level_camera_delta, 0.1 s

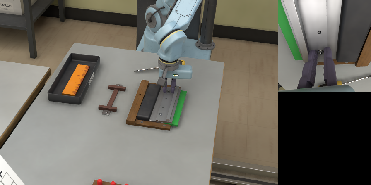R 114 873 1273, 0 100 0, -100 0 5, 14. Camera 903, 1 57 82, 100 -3 0

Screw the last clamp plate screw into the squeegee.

R501500496500444500500
